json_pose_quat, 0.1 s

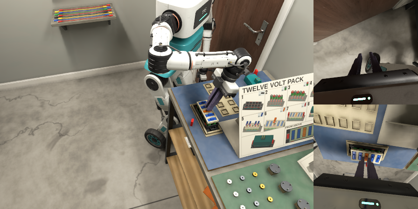R 385 -387 958, -20 -23 -95, 74 -68 0, 11. L 109 331 369, 0 0 -100, 57 -82 0, 30. Base. Camera 524 -1048 1672, -36 57 -74, 84 54 0
{"right": {"position": [0.385, -0.387, 0.958], "rotation": [0.063, 0.905, 0.397, -0.141], "gripper": 0.011}, "left": {"position": [0.109, 0.331, 0.369], "rotation": [0.001, 0.955, 0.297, 0.001], "gripper": 0.030}, "base": [0.000, 0.000, 0.000]}

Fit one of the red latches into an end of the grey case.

{"right": {"position": [0.394, -0.354, 0.974], "rotation": [0.054, 0.909, 0.392, -0.132]}}
